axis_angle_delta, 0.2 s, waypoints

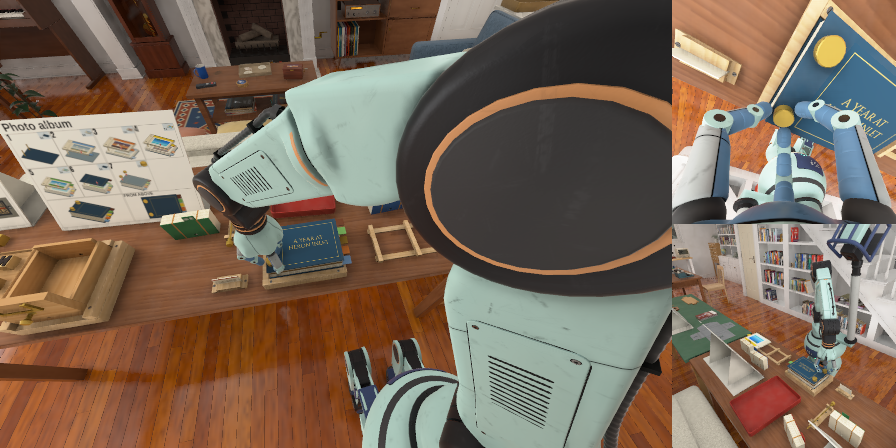R 319 307 923, -1 -1 -100, 1 -100 1, 31, tips 0 -24 146, 20 11 146, -20 12 147. Base. Head -10 55. Camera 49 198 1421, 57 -10 -82, -17 -98 0

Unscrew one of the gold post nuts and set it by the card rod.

position: 0.0 0.0 0.0; rotation: 0.00 -0.02 -1.00 23.0; gripper: 2.6; thumb: 0.0 0.4 0.0; index: -0.4 -0.2 0.0; middle: 0.5 -0.3 0.0
base: 0.0 0.0 0.0
